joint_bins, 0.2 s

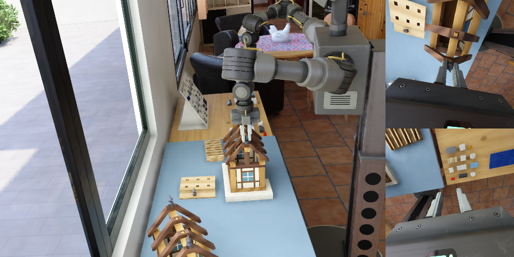R joints 126 56 -126 119 -76 15 -45, 440 -398 336, 0 0 -100, 23 -97 0, 34. L joints 111 35 -115 134 -68 4 109, 394 228 283, -1 -2 -100, -97 -23 2, 14. Torso joints 818. Base. Camera 210 1583 978, 26 -87 -42, -97 -24 -10

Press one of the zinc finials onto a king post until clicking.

128 127 128 127 128 128 128 78 125 128 127 126 128 126 126 1 128 128 128 128
